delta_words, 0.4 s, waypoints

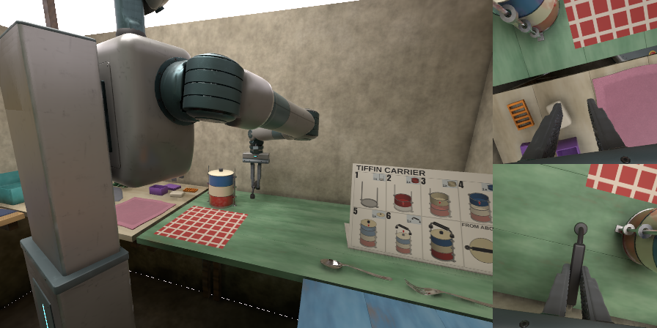R 52 348 1082, 0 100 0, -97 0 23, 17. L -338 310 1075, 0 100 0, -41 0 -91, 42. Base. Camera 437, 0 22 98, 100 -2 0

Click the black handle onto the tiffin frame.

R left 56 up 60 away 18 ccw 29 close 17 L right 0 B500500500
